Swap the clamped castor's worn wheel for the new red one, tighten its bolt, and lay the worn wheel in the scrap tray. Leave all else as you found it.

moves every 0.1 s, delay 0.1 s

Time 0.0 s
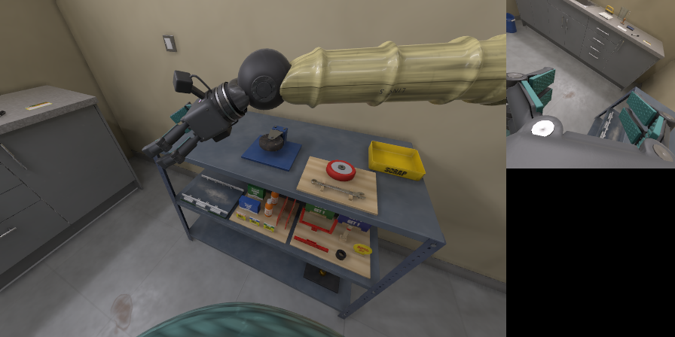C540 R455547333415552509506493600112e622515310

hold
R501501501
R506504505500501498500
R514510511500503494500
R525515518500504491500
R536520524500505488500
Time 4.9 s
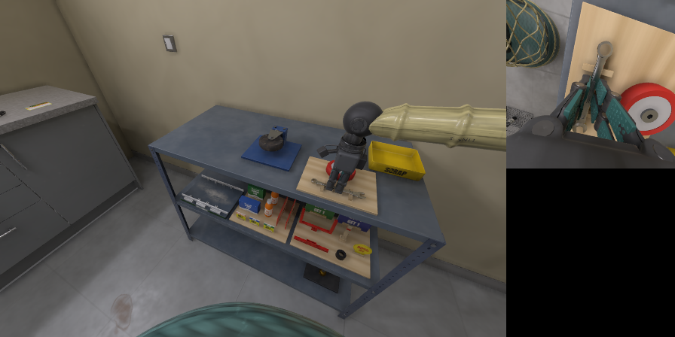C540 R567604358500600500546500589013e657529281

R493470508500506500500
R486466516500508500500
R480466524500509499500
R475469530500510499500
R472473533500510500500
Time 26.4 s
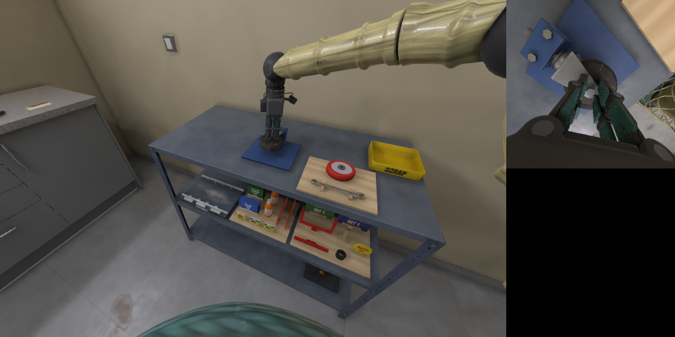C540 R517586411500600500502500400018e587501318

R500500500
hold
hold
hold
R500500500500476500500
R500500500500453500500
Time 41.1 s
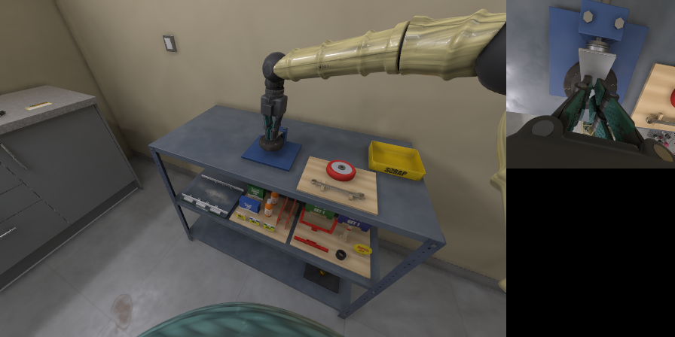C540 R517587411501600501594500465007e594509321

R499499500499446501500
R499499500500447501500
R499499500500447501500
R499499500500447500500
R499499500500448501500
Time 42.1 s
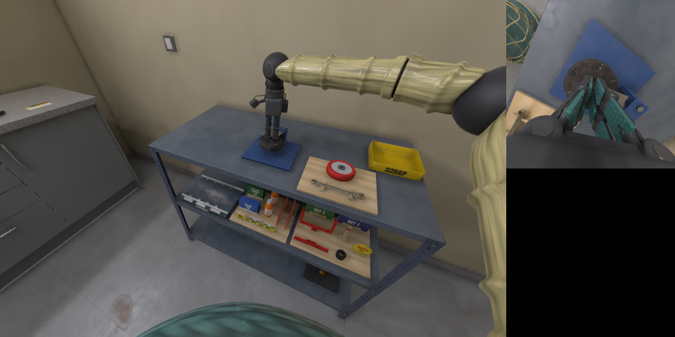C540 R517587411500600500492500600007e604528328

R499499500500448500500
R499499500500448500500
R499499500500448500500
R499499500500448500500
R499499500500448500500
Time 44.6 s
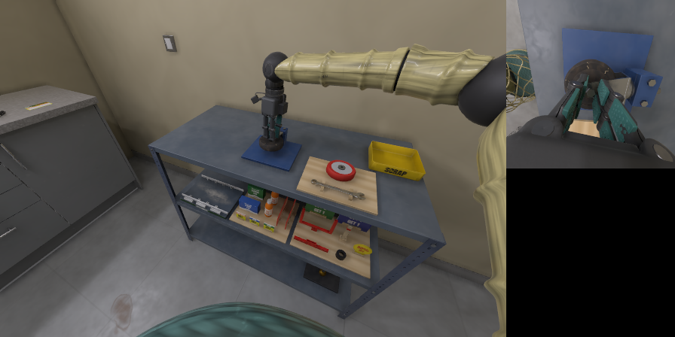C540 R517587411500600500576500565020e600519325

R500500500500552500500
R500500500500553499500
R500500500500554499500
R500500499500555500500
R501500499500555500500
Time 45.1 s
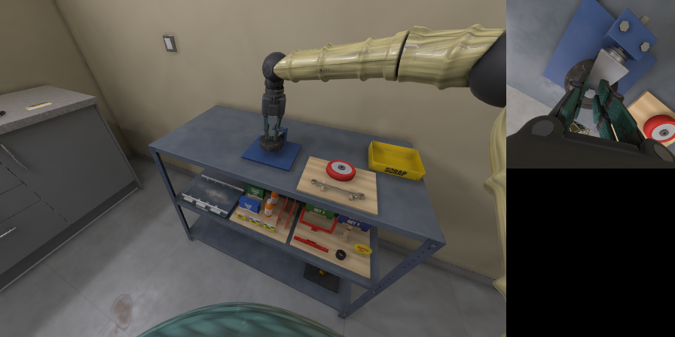C540 R517586411500600500598500480019e596512322

R501500500500555500500
R500500500500555500500
R500500500500555499500
R500500500500555499500
R500500500500555500500
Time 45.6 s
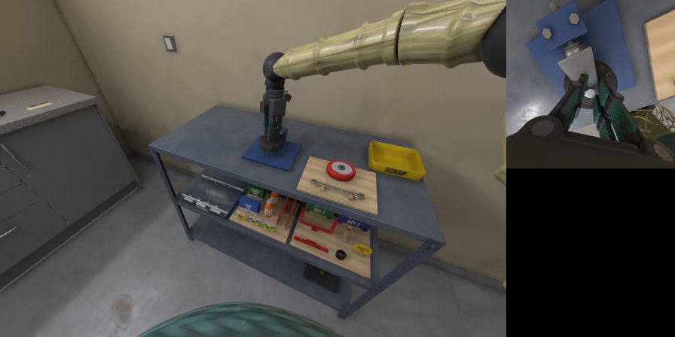C540 R517586411500600500532500405020e587501318

R501500500500555500500
R501500500500548500500
R500500500500538500500
R499500500500524500500
R500500500500510500500
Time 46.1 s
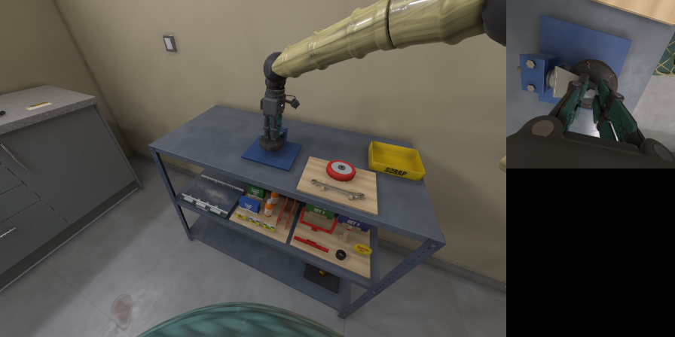C540 R517586411500600500449500414020e577492314

hold
hold
R500500499500500499480
hold
R499500500
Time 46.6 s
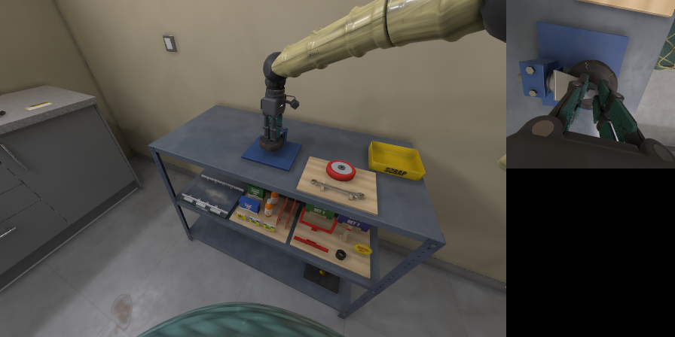C540 R517586410500600500444500417009e575491313

hold
hold
hold
R500500500500476500500
R500500500500453501500
R500500500500445501500
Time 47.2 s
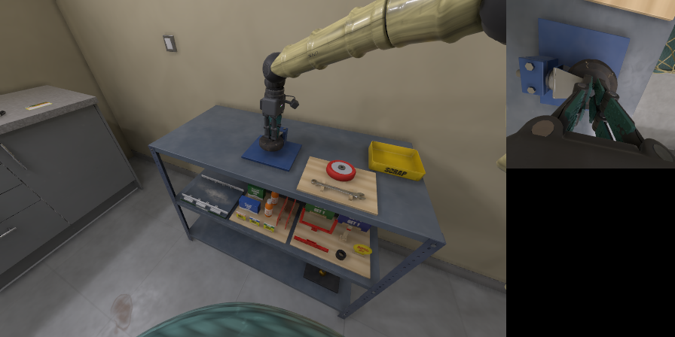C540 R517587411501600500457500410007e577492314

R500500500500445501500
R500500500500445501500
R500500500500445500500
R500500500500445500500
R499500500499445501500
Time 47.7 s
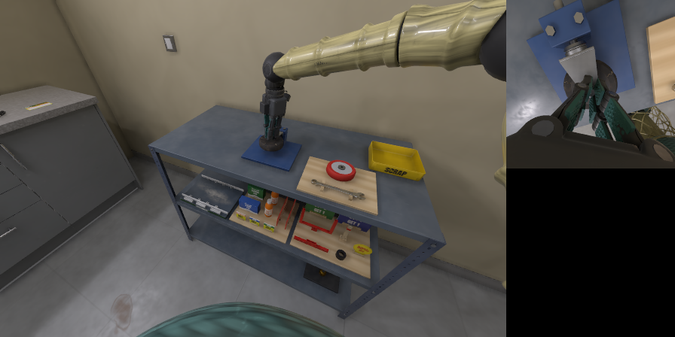C540 R517587410501600500556500417007e589503319

R499500500499445501500
R499499500500445501500
R499499500500446501500
R499499500500447501500
R499499500500448501500
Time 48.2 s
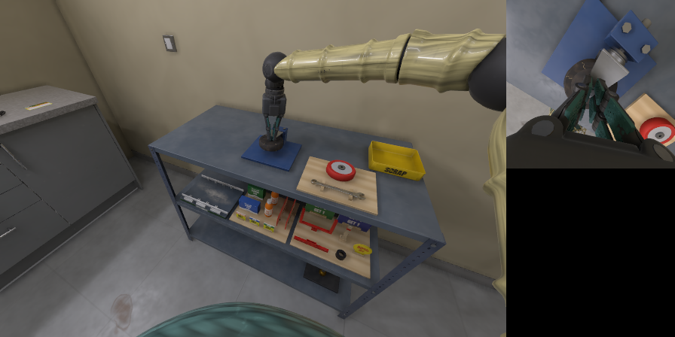C540 R517586410501600500600499506007e597514323

R499499500500448501500
R499499500500448500500
R499499500500448500500
R499499500499447501500
R499499500499447501500
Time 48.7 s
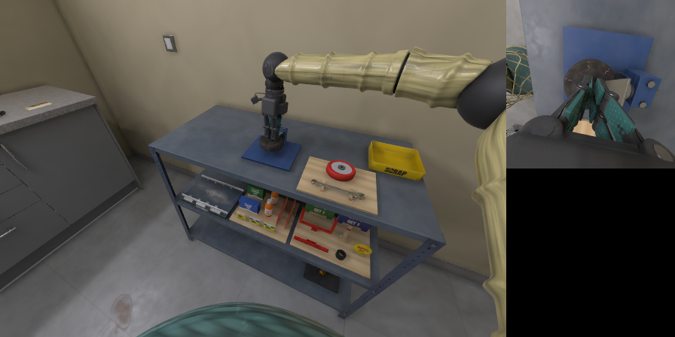C540 R517587410500600500550499587007e602524326

R499499500500448500500
R499499500500448500500
R499499500500448500500
R499499500500448501500
R499499500500448501500
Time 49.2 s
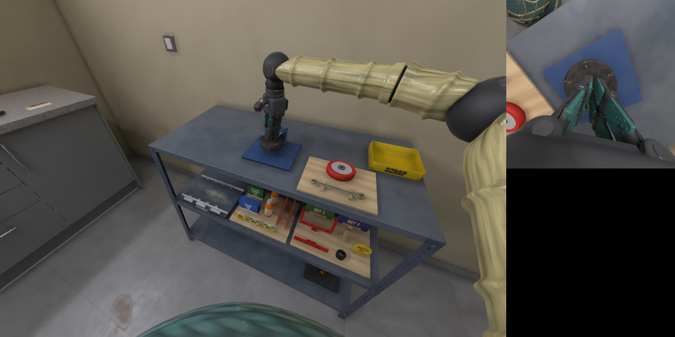C540 R517587411500600500455500589007e604532329

R499500500500447500500
R499501500500455500500
R499500500500474500500
R499499500500490500500
R499498500
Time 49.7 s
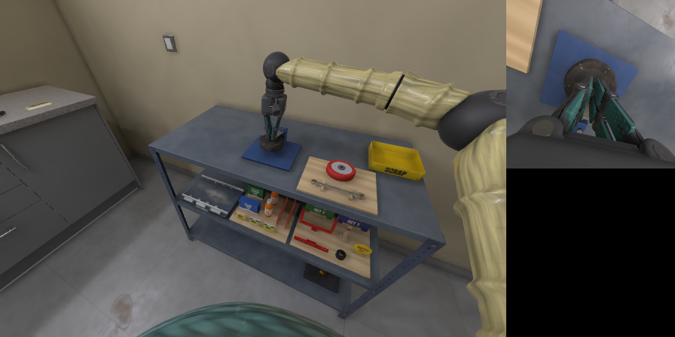C540 R517586411500600500404500528007e606538330

R499498500
R499498500
hold
hold
R499494500
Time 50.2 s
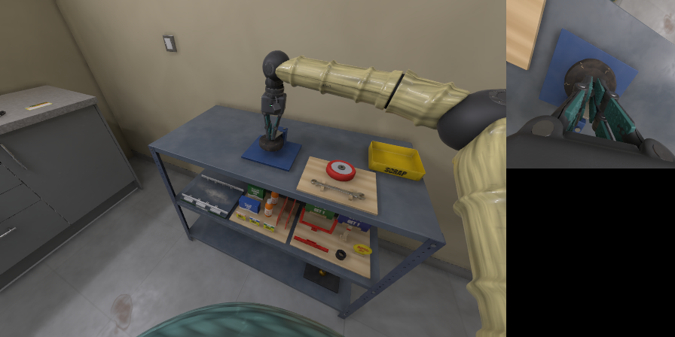C540 R517586411500600500403500526007e605537330

R499487500
R499479500
R500474500
R501476499500503500500
R502482498500506500500
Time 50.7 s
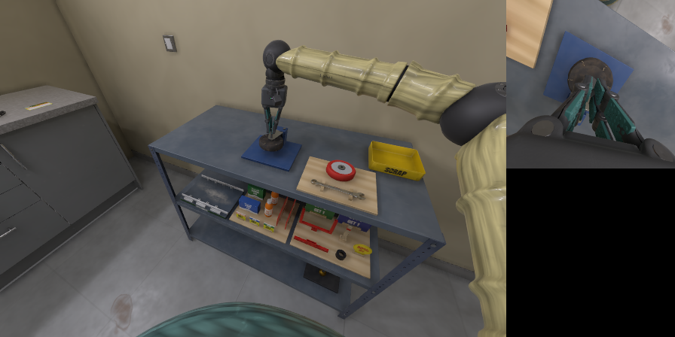C540 R517576411500600500404500526007e604532329

R508488496500511500500
R514491493500515500500
R520494490500517500500
R524496488500518500500
R526498488500519500500
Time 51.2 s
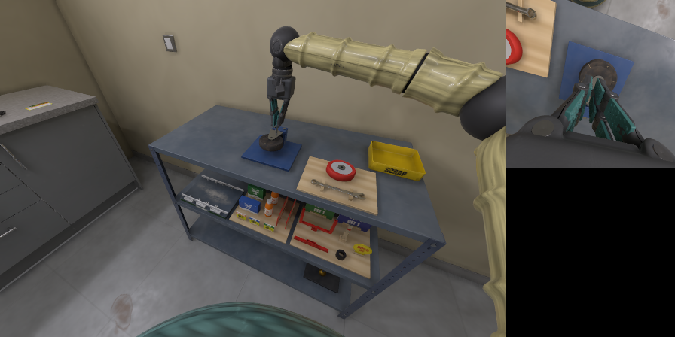C540 R524571407500600500413500550007e611528324

R527499487499519500500
R528500486499519500500
R528501486500519500500
R529502486500518500500
R529503485499518500500
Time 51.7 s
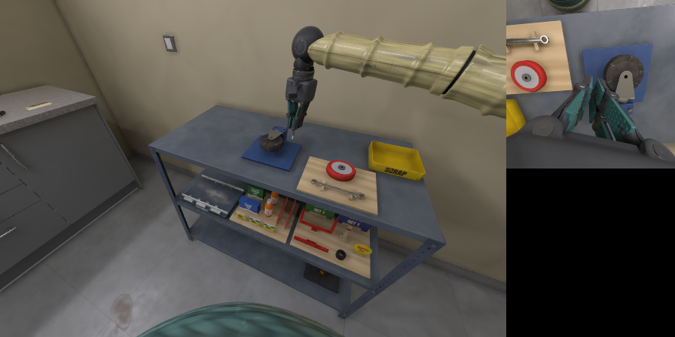C540 R538571400500600500434500575007e622526316

R529503485499519500500
R529504486500519500500
R529505486500518500500
R529505486499518500500
R528506486499519499500
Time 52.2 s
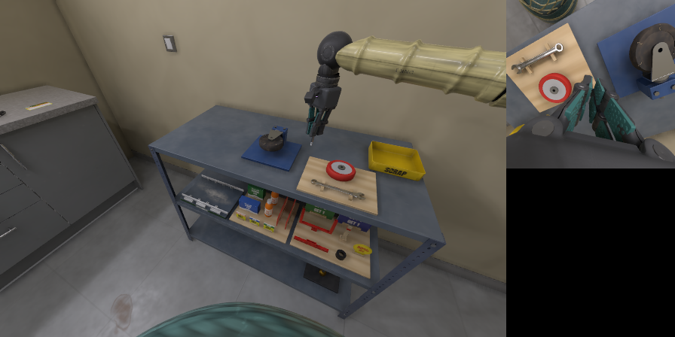C540 R556574392499600500467499594007e638525303

R527507486500519499500e520503480
R527507486500518500500
R527508487499518500500
R526509487499519500500
R523510488500519500500
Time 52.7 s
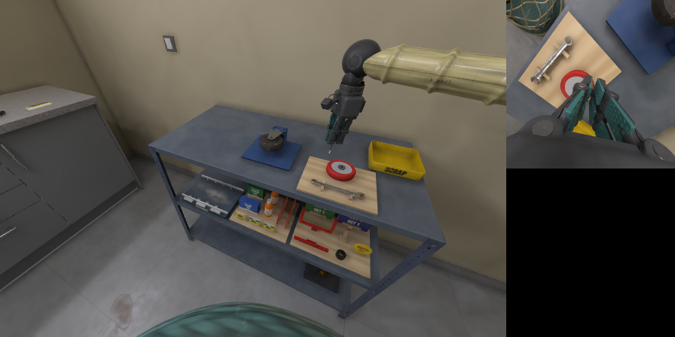C540 R569577385500600500499500600007e646526294

R520511490500518500500
R516511492500517500500
R510510495500513499500
R505507497500509499500
R501503499
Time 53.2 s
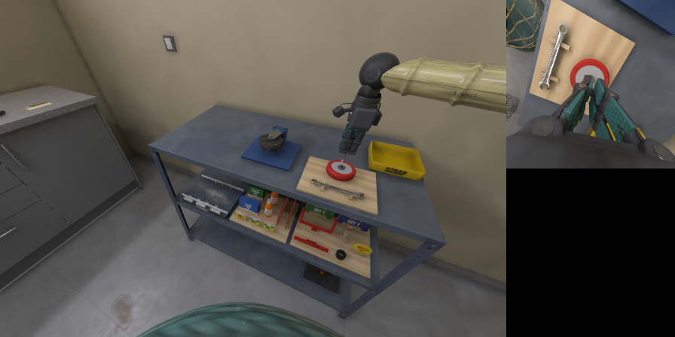C540 R580584380500600500530500595007e653528286

R500501500500501500500
hold
hold
R499503500
R499507499
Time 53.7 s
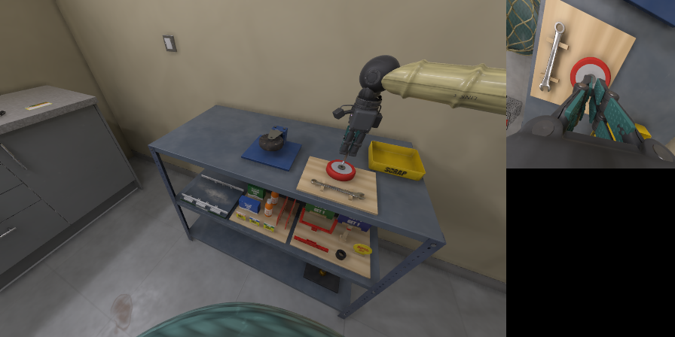C540 R580585380500600500534500594007e653528285

R499509499
R499508500
R499508500
R499510500
R500513500
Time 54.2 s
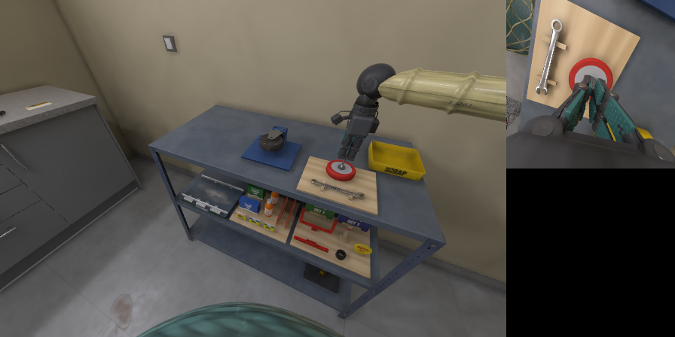C540 R580589380500600500534500594007e654529286

R500515500
R499512499e503509502
R499507499
R499503500
hold
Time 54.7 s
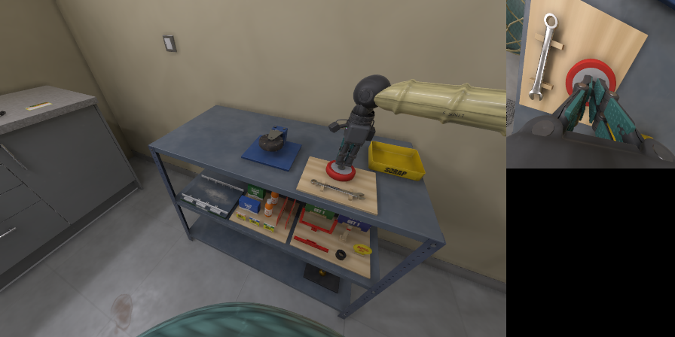C540 R580596380500600500534500594007e655533287

hold
R500500500500500500524
hold
hold
hold
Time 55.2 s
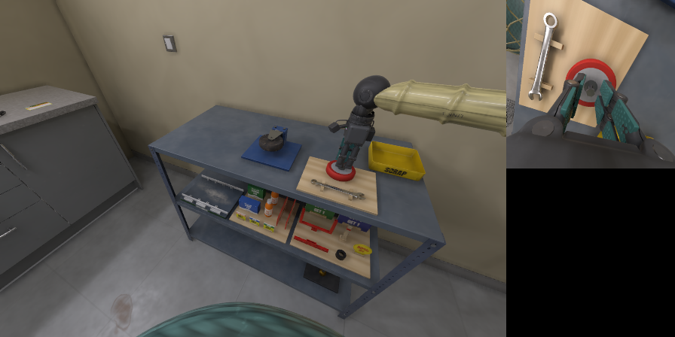C540 R580596380500600500534500594031e655533287

hold
hold
R499494500
R499488500500502500500
R496484501501507500500
R492483502503512499540
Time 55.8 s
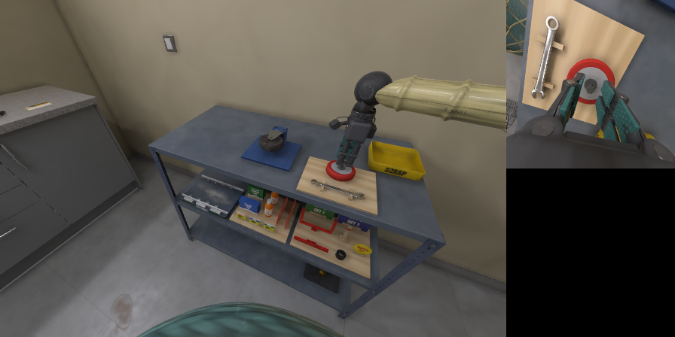C540 R579592380500600501539499592032e654531286

R486483504504515498540
R481485506504517499540
R477486508505518499540
R475488508505518499539
R473489509505517500500
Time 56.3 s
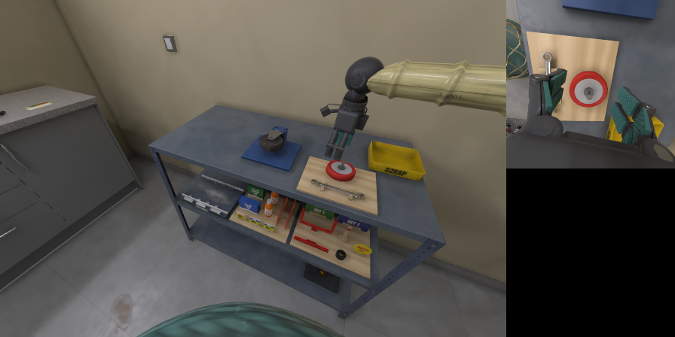C540 R570584383504600508563492577097e649524289

R472491509505517500500
R472493510505518500500
R471493510505518500500
R470494510506517501500e479489514
R470495510506516501500e479490514
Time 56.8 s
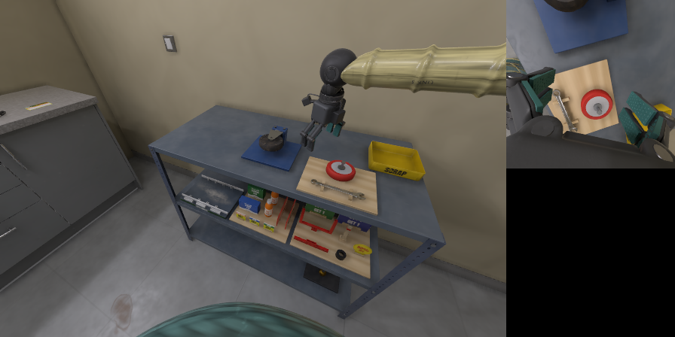C540 R553580389508598516587485548111e635514297

R470496510506517501500e477489514
R469497511506517502500e475488513
R469497511506517502500e475488512
R471498511506517502500
R471499511507517502500
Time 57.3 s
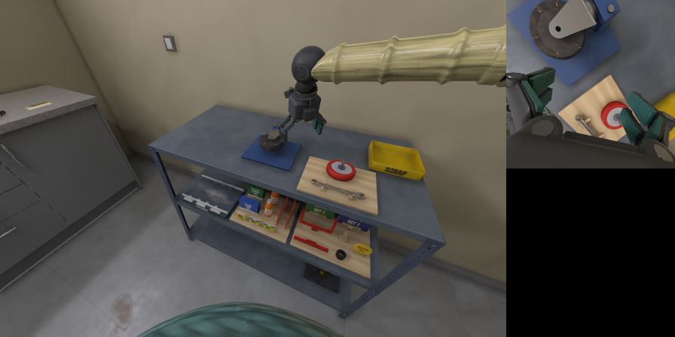C540 R537578395511597523598485515111e621507305

R470500511507516503500
R471501511507516503500
R473502511507517503500
R474504511507517503500
R476505511507516504500
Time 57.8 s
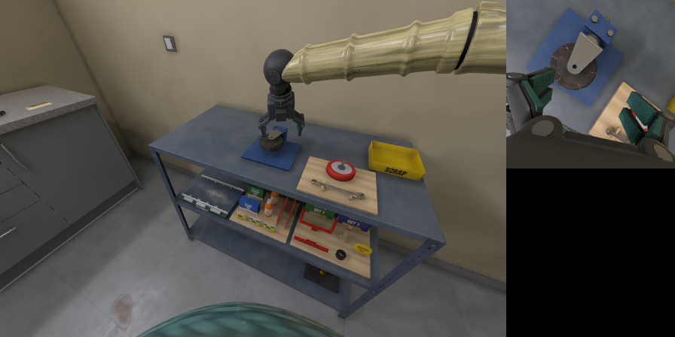C540 R522579401515594531598490481111e606502311

R480508511507515504500
R486510510507515504500
R491509508505511503500
R496506505504507502500
hold
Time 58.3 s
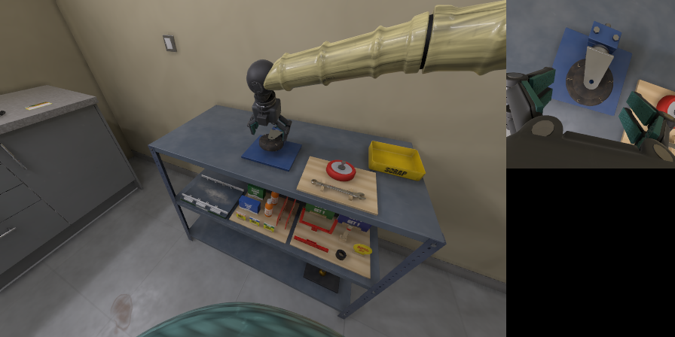C540 R515583406518591537591499458111e597501314

hold
hold
hold
R500505501
R501510503
R503516506
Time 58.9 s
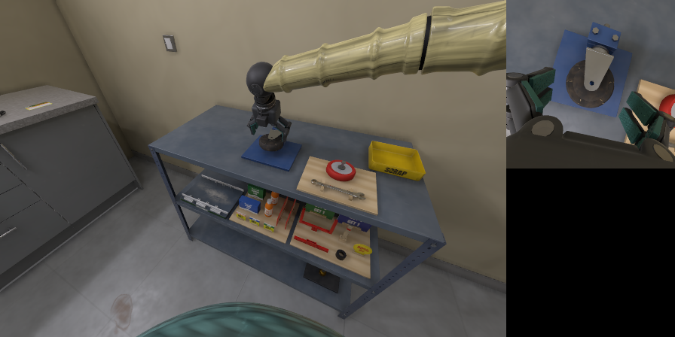C540 R515585406518591538591500458111e597502315

R504520508
R503520508
R503518507
R502513505
R501508503
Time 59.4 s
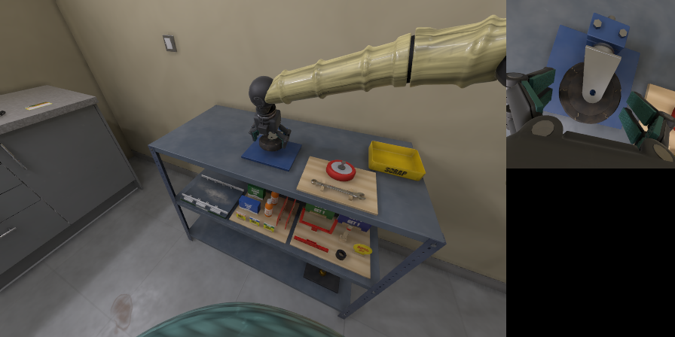C540 R517595410518591537591500458111e597507319

R500503501
hold
R500500500500501500460
R500500500500501500460
R500500500500500500460
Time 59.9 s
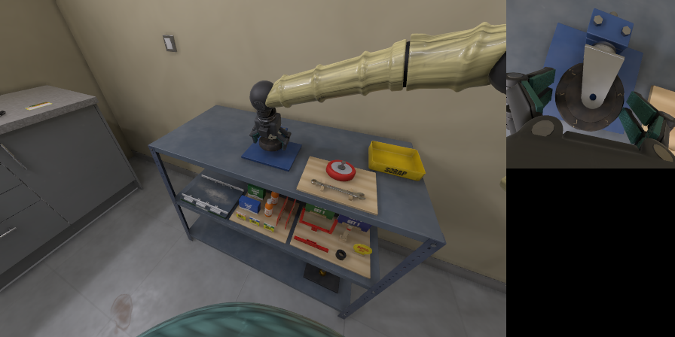C540 R517596411518591537590500457111e597508319

R500499500500500500460
R500500500500500501490
R499499500500500501490
R499499499500500500490
hold
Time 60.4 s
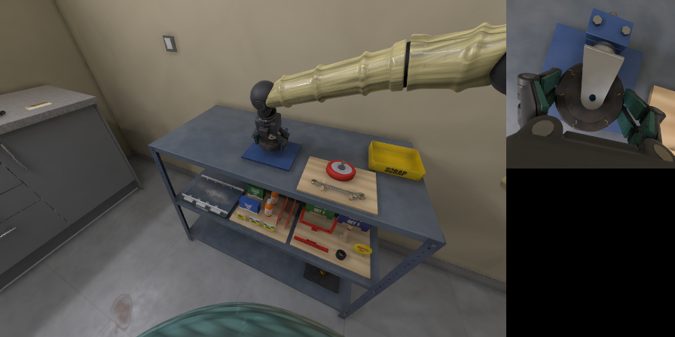C540 R517596411517591537590500457098e597508319

hold
hold
hold
R500499500
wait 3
R497498494
R494498488
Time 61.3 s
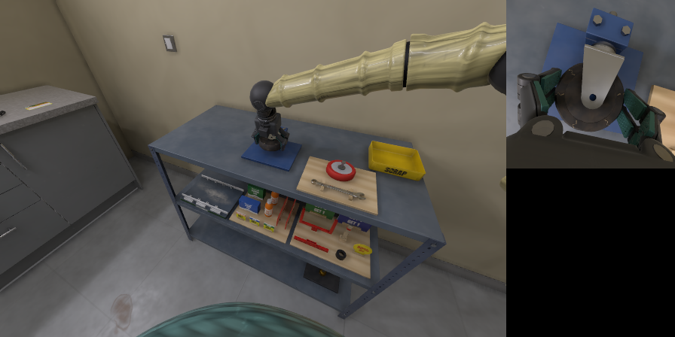C540 R517596411518591537590500457098e597507319

R491498482
R489499477
R489499476
R490498476e501495496
R491494479
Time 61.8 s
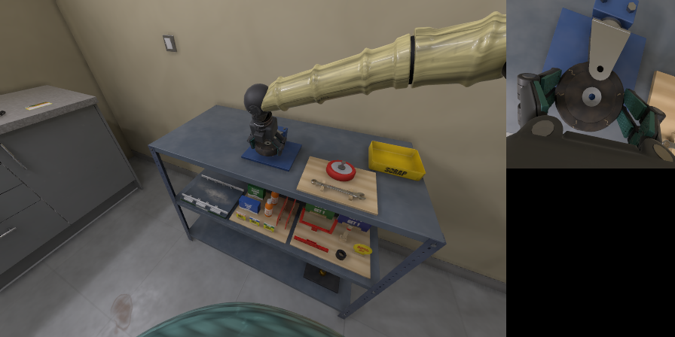C540 R512596401518591538590500457098e596504317

R495489483499499500500
R499481486
R505478487501498500500
R515481493500498500500
R525484499
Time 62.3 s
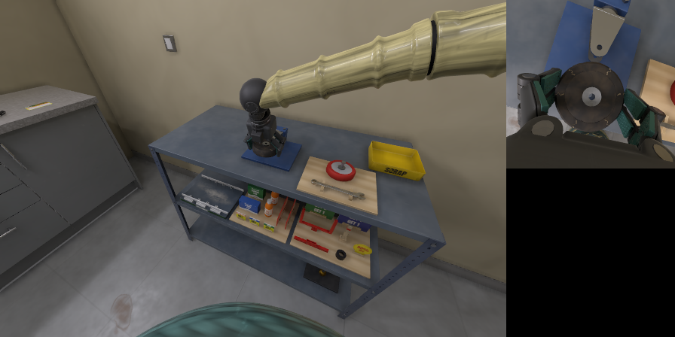C540 R511589392517591538591500459098e599499312

R535487507499499500500
R543490513500498500500
R549495518500497500500
R551499521
R550501523500498500500
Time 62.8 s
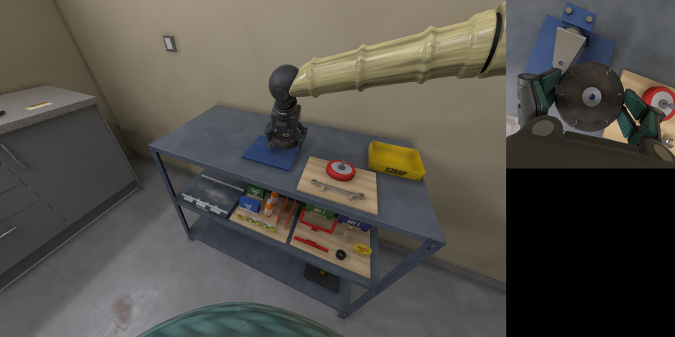C540 R531583396515591538593500463098e615501304

R549503523501498500500
R549506524501498499500
R549507525501498499500
R547509526500498500500
R547512525500498500500
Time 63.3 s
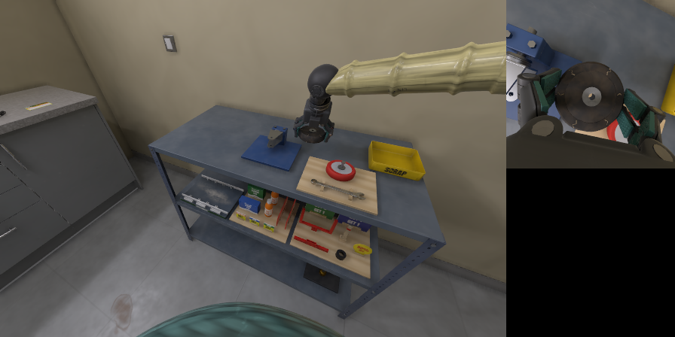C540 R561586411514591538594500467098e631512300

R547514525501498500500
R545516525501498500500e517524500
R542519524501498499500
R539523522501498499500
R531524518501498500500
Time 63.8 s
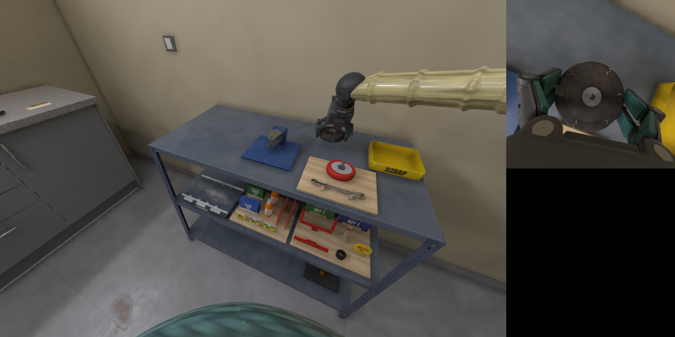C540 R584594423512591539596500470098e638521300

R522524513501498500500
R512521507
R504517503
R500511501
R499508500500499500513
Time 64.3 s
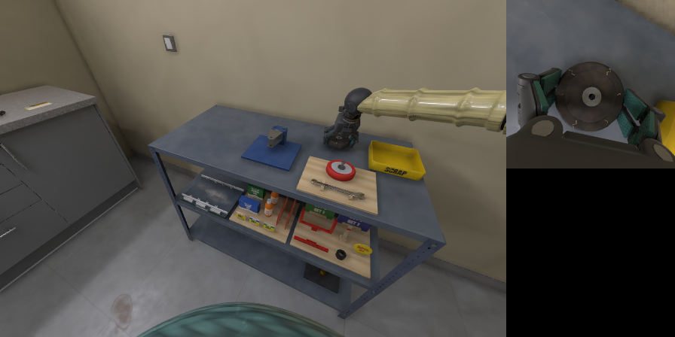C540 R595607430511591540596500473098e641530302

R499505500
hold
hold
hold
hold
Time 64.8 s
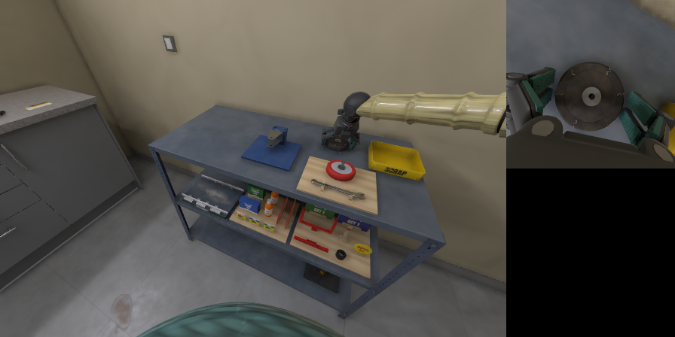C540 R595609430511591540596500474111e641531303

hold
hold
R499500499
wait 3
R500495500
R500488500
R499479499499499500500
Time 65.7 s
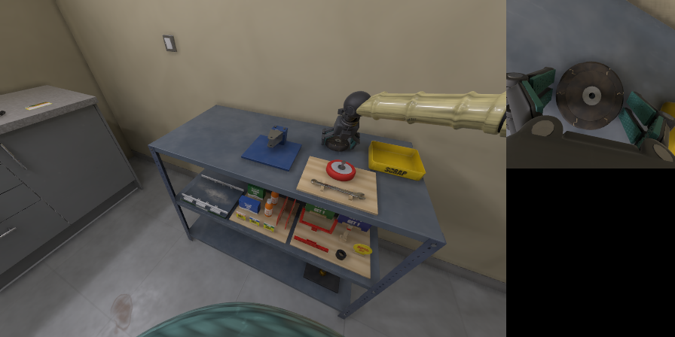C540 R595608430511591540596500474111e641531302

R498474498498498500460
R497474492496497499460
R494477483494495499460
R491478472491492499460
R489478462490491499472
